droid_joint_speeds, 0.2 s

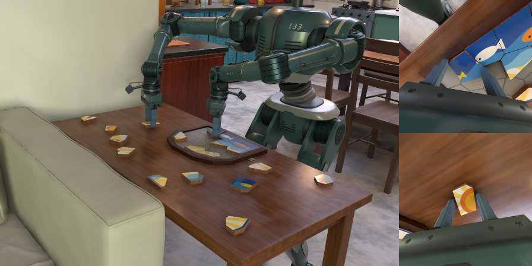R joints 86 74 -114 108 -101 64 56, 378 -382 19, 0 -1 -100, -34 -94 1, 47. L joints 81 -13 -109 94 80 -74 -125, 265 -136 33, 0 -1 -100, 82 57 -1, 72. Torso joints 322. Base. Camera 1445 884 605, -68 -64 -35, -70 72 5

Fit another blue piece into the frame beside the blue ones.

[0.00, 0.00, 0.00, 0.00, 0.00, 0.00, 0.00, 0.58, 0.00, 0.01, 0.00, 0.01, -0.01, 0.00, 0.01, 0.39, 0.000, 0.000, 0.000, 0.00]
